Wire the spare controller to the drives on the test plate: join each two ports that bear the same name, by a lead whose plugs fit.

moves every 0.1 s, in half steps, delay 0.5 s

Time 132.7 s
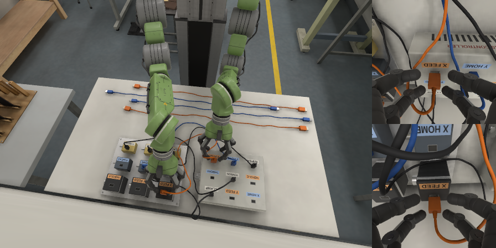C562 R475659273493586450599500485035t518474631i518526631m482521646r482479646e470614381 L521662302492587451599500485036t518526630i518474631m482479646r482521647e546644398

hold
Lm500510500r500491500
Lm500521494r500479494
Lm500520494r500480494
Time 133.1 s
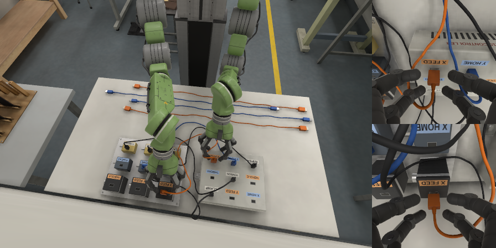C562 R475658273493586450599500485035t518474631i518526631m482521646r482479646e470614381 L521661302493587451599500485036t518526630i518474631m482479646r482521647e546644398

hold
Lm500516492r500483492
Lm500519491r500481490
hold
hold
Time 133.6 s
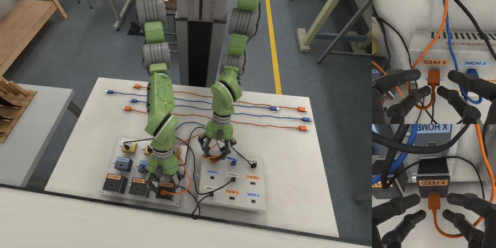C562 R475658273493586450599500485035t518474631i518526631m482521646r482479646e470614381 L521661302493587451599500485036t518526630i518474631m482491644r482509645e546644398

Lm500518491
hold
hold
Rm500481497r500519497
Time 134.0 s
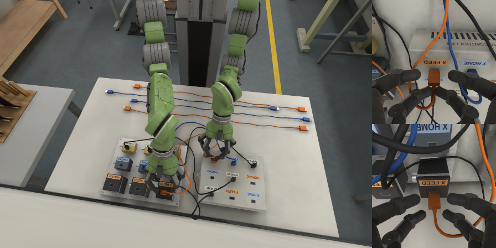C562 R475658273493586450599500485035t518474631i518526631m482521646r482479646e470614381 L521661302493587451599500485036t518526630i518474631m482491644r482509645e546644398

Rm500479494r500521494
Rm500481494r500518494
Rm500487494r500512494
Rm500481491r500519491
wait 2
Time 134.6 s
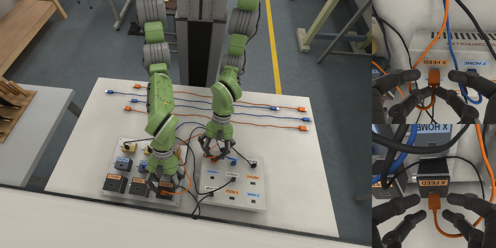C562 R475658273493586450599500485035t518474631i518526631m482513645r482487645e470614381 L521661302493587451599500485036t518526630i518474631m482492644r482509645e546644398

hold
hold
R501510504 L500512502
R501520504 L501524504
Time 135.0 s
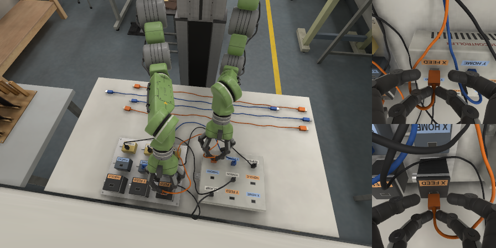C562 R475658273493586450599500485036t518474631i518526631m482509644r482491644e470614381 L521661302493587451599500485036t518526630i518474631m482492644r482509645e546644398

R501528506 L501530506500500500500
R499536506 L501536504
R498542502504500501500 L500540500
R498546502 L500540498
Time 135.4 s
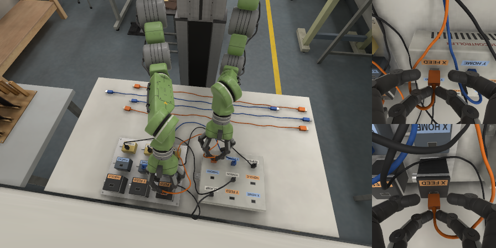C562 R475658273493586450599500485036t518474631i518526631m482509645r482491645e470614381 L521661302492587451599500485036t518526630i518474631m482492644r482509645e546644398

R500540502 L500540500
R501538506 L500538502
R501528506 L500528502
R501518506 L500518502
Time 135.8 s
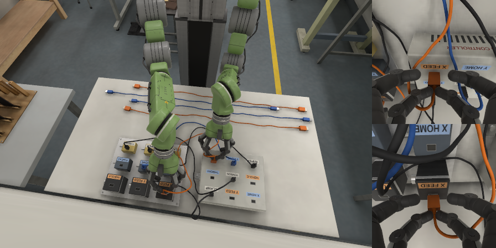C562 R475660274492585448599500485036t518474631i518526631m482509644r482491644e470615381 L521664303492585448599500485036t518526630i518474631m482492643r482509644e546645400

R501508504 L500508502
R501498506 L500500502
R501498506 L500498502
hold
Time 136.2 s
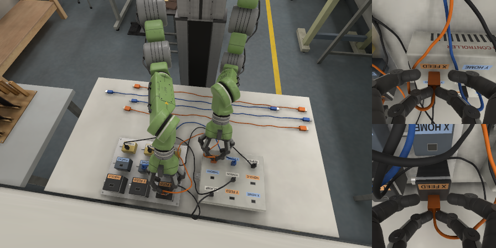C562 R475660273492585448599500485036t518474631i518526631m482509644r482491644e470614381 L521664302492585447599500485036t518526630i518474631m482492643r482509643e546645400

hold
hold
hold
Lm500486499r500514499
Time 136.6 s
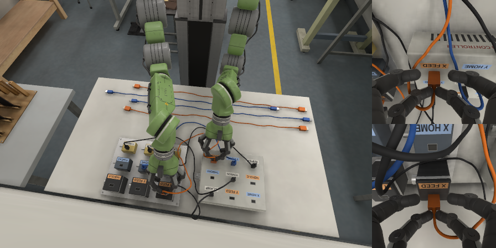C562 R475660273492586450599501485036t518474631i518526631m482509644r482491644e470614381 L521663302492586450599500485036t518526630i518474631m482492644r482509644e546645399

Lm500488497r500512497
hold
Lm500489501r500510501
Lm500495504r500504504
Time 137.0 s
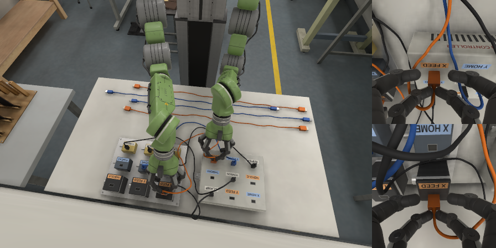C562 R475660273492586450599501485035t518474631i518526631m482509644r482491644e470614381 L521663302492586450599500485036t518526630i518474631m482492644r482509644e546645399

Lm500498505r500501505
Lm500501503
Lm500502502
hold
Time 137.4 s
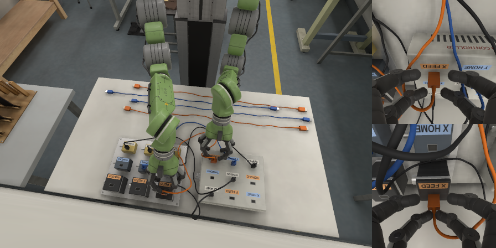C562 R475660273492586450599501485035t518474631i518526631m482509644r482491645e470614381 L521664302492587451599500485036t518526630i518474631m482480641r482521642e546645399

hold
hold
hold
Rm500501498r500500498
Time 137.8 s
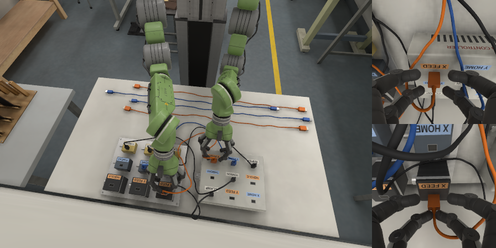C562 R475660273492586450599501485035t518474631i518526631m482509644r482491645e470614381 L521664302492587451599500485036t518526630i518474631m482478646r482522646e546645399

Rm500512498r500488498
Rm500512497r500488497
Rm500514499r500487498
R498496502m500508502r500492502
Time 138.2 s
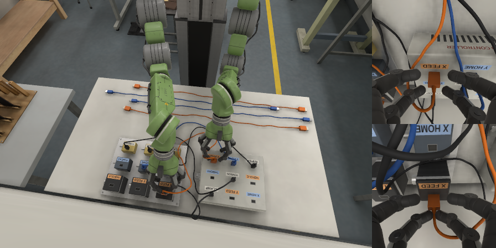C562 R475660273492586450599501485035t518474631i518526631m482509644r482491645e470614381 L521664302492587451599500485036t518526631i518474631m482479647r482521646e546645399

Rm500502504r500498504
Rm500499504r500501504
hold
Rm500498501r500502501
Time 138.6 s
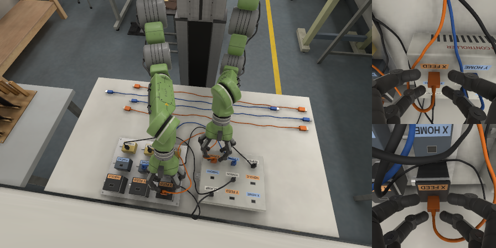C562 R475660273492587451599501485036t518474631i518526631m482520642r482480642e470614381 L521664302492587451599500485036t518526631i518474631m482479647r482521646e546645399

hold
hold
hold
R499480515 L503480514
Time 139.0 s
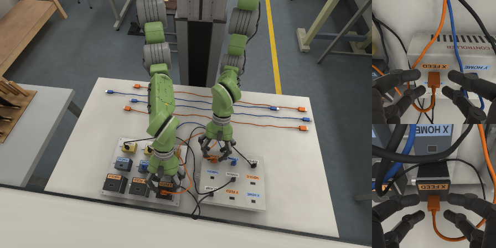C562 R475660273492587451599501485036t518474631i518526631m482523646r482477646e470614381 L521664302492587451599500485036t518526630i518474631m482479647r482521646e546645399

R498460527502498500500 L507460523502502498500
R489444543507494505500 L513448532508508490500
R478436554514490509500 L523442536514516482500
R464440559522484514500 L528444535517520478500
R452450560528480516500 L534448531519522475500
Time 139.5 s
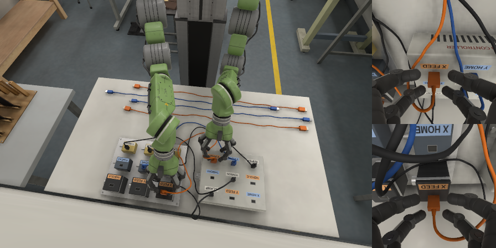C562 R475660273492587451599501485035t518474631i518526631m482521646r482478646e470614381 L521664302492587451599500485036t518526630i518474631m482479647r482521646e546645399

R442460562531480518500 L540454530520522473500
R439472563531480518500 L546458531520522473500
R432480563531478520500 L554464531520522473500
R430488563531478520500 L558472530520522473500
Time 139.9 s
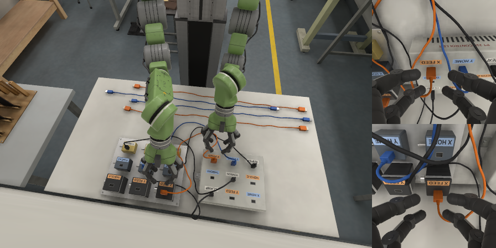C562 R473649281491589454599504490035t518474631i518526631m482521646r482479646e469617384 L525654308495589455598495479036t518526630i518474631m482479647r482521646e546642397

R430494563531478518500 L562482527520522473500
R430500561531480518500 L563488523519522473500
R429506557529480520500 L562494519519522475500
R431508557529478520500 L561500517519522475500
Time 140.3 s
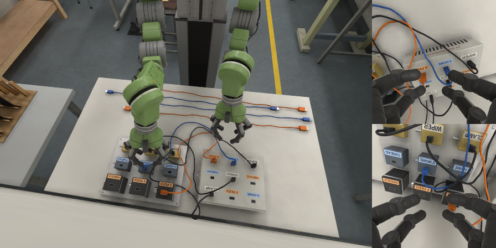C562 R461641294486595471598517507035t518474631i518526631m482521646r482479646e466613383 L533644315506594468590481462036t518526630i518474631m482479647r482521646e546633394

R431510559531478520500 L563504516519522473500
R434512560531480518500 L559508517519522473500
R436514562531480518500 L559512517519522473500
R439516563529478520500 L559514517519522473500
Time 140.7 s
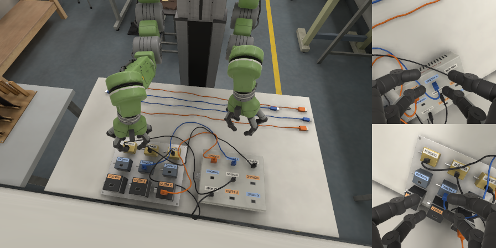C562 R444640309475596490592527529035t518474631i518526631m482521646r482479646e460610387 L548640321522596481576471442036t518526630i518474631m482479647r482521646e549618398

R442516562529478520500 L557516518519522473500
R443518564529480518500 L555518516519522473500
R445518566529480518500 L555520518519522473500
R450520567529478518500 L554522521519522473500
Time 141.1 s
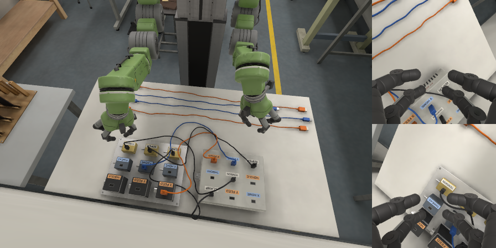C562 R430642321463593505582530549035t518474631i518526631m482521646r482479646e457608392 L562642325538592490559468426036t518526630i518474631m482479647r482521646e552616401

R454522568529478518500 L550524523519522473500
R456524569529480520500 L549526524519522473500
R459526571529480520500 L549528524519522473500
R463528570529480518500 L545532525519522473500
